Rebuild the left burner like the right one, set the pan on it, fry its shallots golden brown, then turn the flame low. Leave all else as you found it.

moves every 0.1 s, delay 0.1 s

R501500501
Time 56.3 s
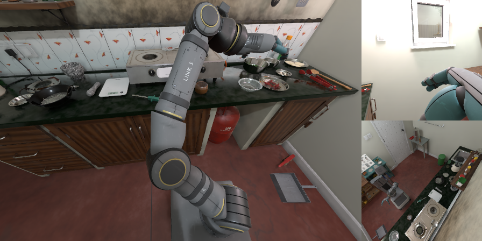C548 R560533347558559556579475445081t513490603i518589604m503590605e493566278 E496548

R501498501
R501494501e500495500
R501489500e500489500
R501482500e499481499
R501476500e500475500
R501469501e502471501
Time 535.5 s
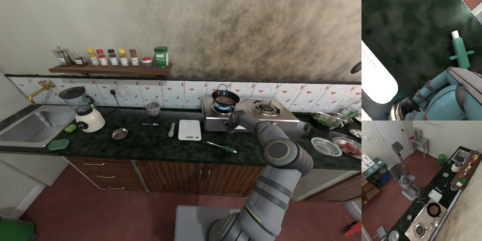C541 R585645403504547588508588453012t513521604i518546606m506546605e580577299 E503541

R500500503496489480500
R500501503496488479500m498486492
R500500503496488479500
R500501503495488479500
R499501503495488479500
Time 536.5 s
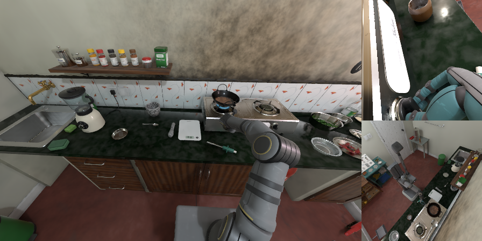C541 R585645403504552586566563459012t512522604i518545605m505547606e570572302 E503541

R498501503495487479500
R498501503495487479500
R497501503495487480500t505535482i497472485m500484492
R498501503495487480500t504534482i497471484
R498501503496486480500i497470483
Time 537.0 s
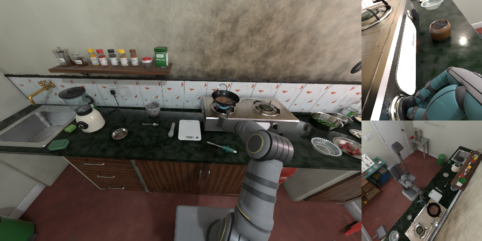C541 R585644401505555583586539469004t515528603i518546606m504545606e564570302 E503541

R498502503497486480500i497469482
R498502503497485480500
R498502503497485480500
R497502503497485480500
R497502503498485480500t499534482i497469482m501488493
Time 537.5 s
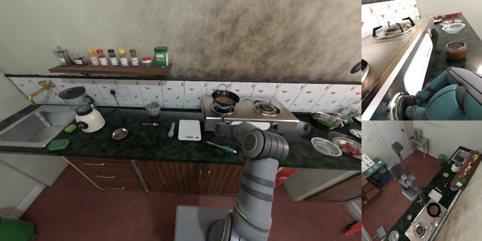C541 R586645402504558582598513486003t518528603i517546606m503542605e562570304 E503541

R497502503498485480500
R497502503499485481500
R497502503499486481500t497534481
R497502503499486481500
R497502503499486482500
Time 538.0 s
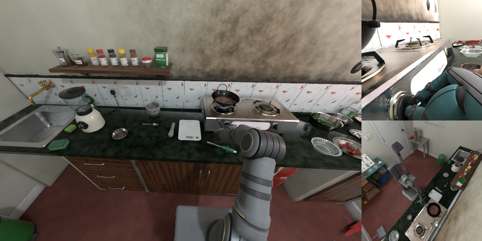C541 R586645403505557582599486504003t518528603i518546607m504542605e561571305 E503541

R497503503499488485500
R497503503500491490500t496534481m501489493
R496503503500494494500
hold
hold
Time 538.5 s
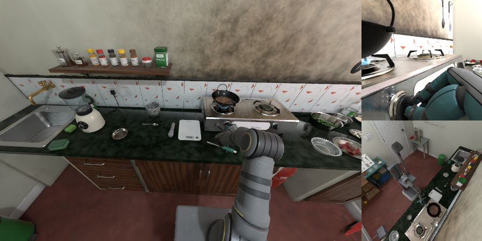C541 R586645403505556583594469515003t518528604i517546606m503541605e561571306 E503541

Rt495535481
hold
hold
Rt497519493i499483493m501495497
Rt500500499i500499500m500499500
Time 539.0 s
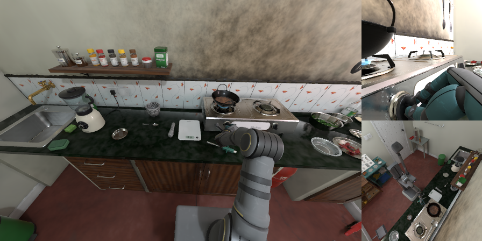C541 R586645403505556583594469515003t518528604i517546606m503541605e561572306 E503541

Rt500499500i500501500m500501500
Rt500498500i500501500m500501500
Rt499498500i500502500m500502499
Rt499498499i500505500m500502499
Rt498493500i500507497m499513499
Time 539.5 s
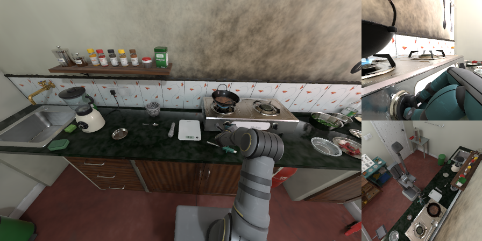C541 R585645403505556583594469516009t518525604i517548607m502544605e561572306 E503541

Rt497488501i501518497m500517500
Rt496491501i502519494m501514500
Rt497497501i502518496m501507501
Rt498501500i502514498
Rt499502500i500498502m501501500
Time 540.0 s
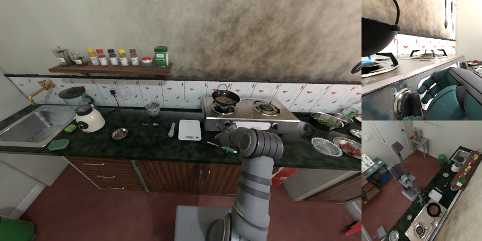C543 R582648400504557582594469516037t514515605i518569602m503561605e558575302 E503541

R501499497i499492504
R501496494i499491503
R500492489t500504499i500499501m500499500
R500486482t499500500i500499500m500500501
R499481478t499496500i500502500m500503500
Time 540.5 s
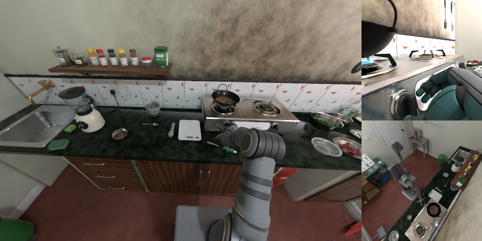C541 R584643399504557582594469516032t513518604i518564605m504562605e559569303 E503541

R499477478
R499475480t500494500i500504500m500505500
R500473482m500504500
R500473482t500495500i500504500m500505500
R499473483t500496500i500504500m500504500
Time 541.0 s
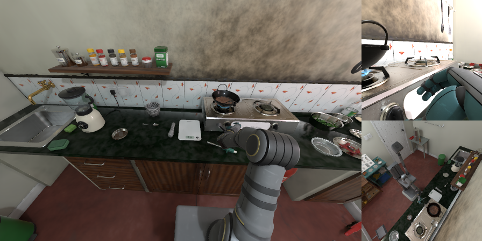C541 R584633391504557582594469516043t512512604i518568605m504567605e557561294 E503541

R499473483t500496500i500504500m500504500
R499473483t500495500i500505500m500505500
R500473483
R500472483t500495500i500505500m500505500
R500473483
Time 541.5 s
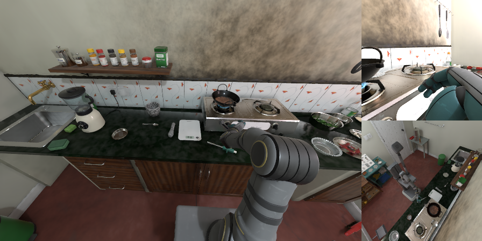C541 R584623384504557582594469516056t512505604i518574605m503574605e553554284 E503541

R499474484t500494500i500505500m500505500
R500478486
R500482489i500503500m500503500
R500489493m500502500
hold
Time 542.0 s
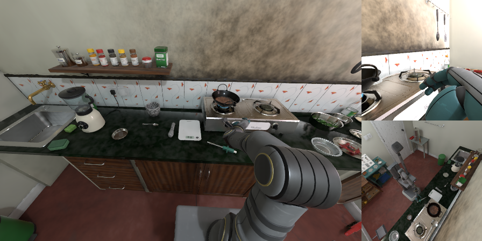C541 R583614378504557582594469516068t512499604i518580605m503580605e549549274 E503541

hold
hold
hold
hold
hold
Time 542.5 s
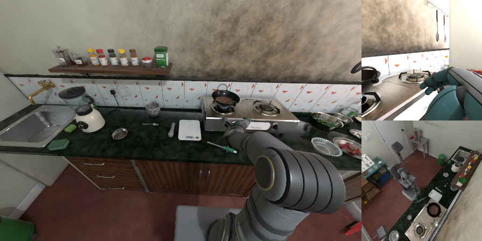C541 R583613378504557582594469516069t512498604i518580605m503581605e548549272 E503541

hold
hold
hold
hold
hold
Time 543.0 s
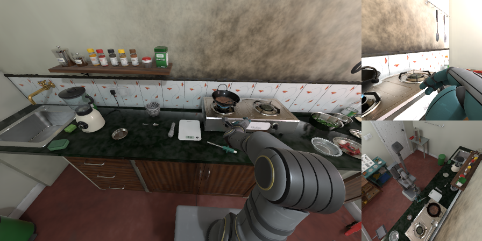C541 R583613378504557582594469516069t512498604i518580605m503581605e548549272 E503541

hold
hold
hold
hold
hold
